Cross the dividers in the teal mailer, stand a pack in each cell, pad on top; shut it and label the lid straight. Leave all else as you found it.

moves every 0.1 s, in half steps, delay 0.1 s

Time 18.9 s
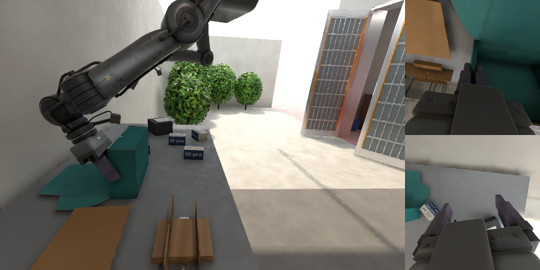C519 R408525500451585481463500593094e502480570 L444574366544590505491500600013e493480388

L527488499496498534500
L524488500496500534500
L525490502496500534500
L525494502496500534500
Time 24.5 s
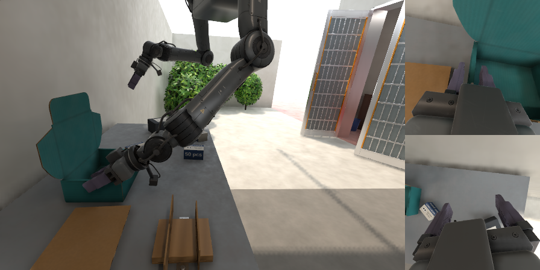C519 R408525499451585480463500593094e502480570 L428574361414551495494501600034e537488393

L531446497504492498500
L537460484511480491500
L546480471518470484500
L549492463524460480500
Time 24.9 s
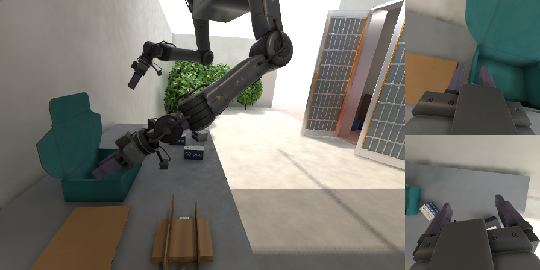C519 R408525500451585480463500593094e502480570 L437565357420558488480494598034e549486398

L549500463527454478500
L554504464529452476500
L558504462530452474500
L564506459530452474500
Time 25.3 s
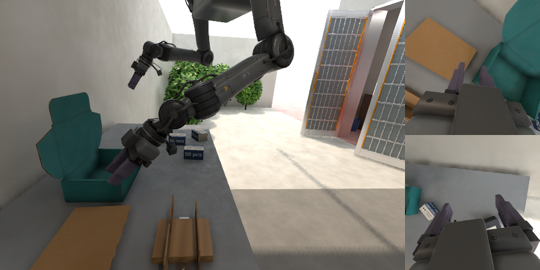C519 R408525500451585481463500593094e502480571 L447565350436573477450482584034e552487404

L566506460530452474500
L565504462528452473500
L564504464528452473500
L565504465528450473500
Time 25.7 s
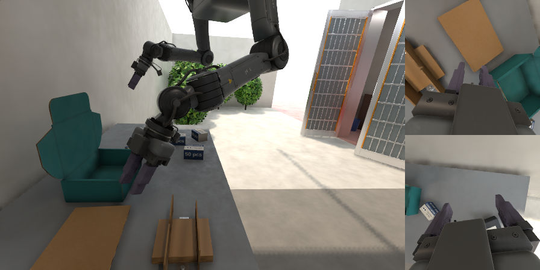C519 R408525499451585480463500593094e502480571 L462567342461589476419479555034e550488407

L566504463530450474500
L565502465530452474500
L563500465530454474497
L559500470527456475497
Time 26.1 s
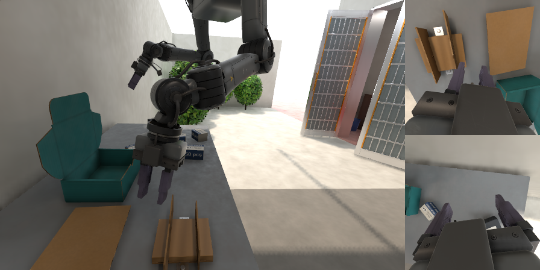C519 R408525499451585480463500593094e502480571 L476567334486598487402488517034e540490407

L550500476522462479497
L529502486513478487497
hold
L500500500
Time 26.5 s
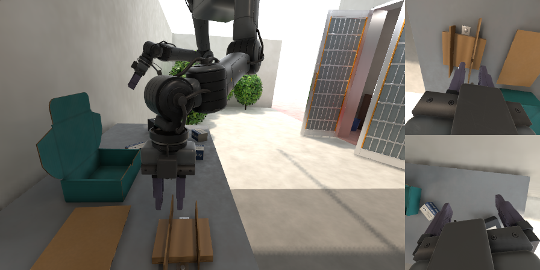C519 R408525499451585480463500593094e502480571 L485567330500600500400500494031e530490403

hold
L500500500500500500500
hold
hold
L498522499
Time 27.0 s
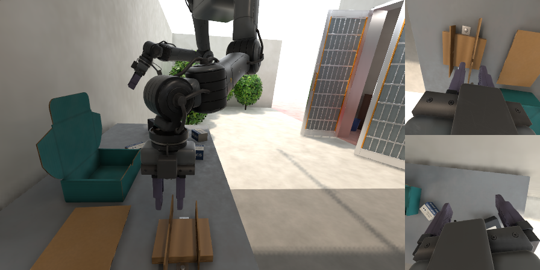C519 R408525499451585481463500593094e502480571 L485567330500600500400500494031e530490403

L497542498501498498500
L498542499
L498534499
L500530500
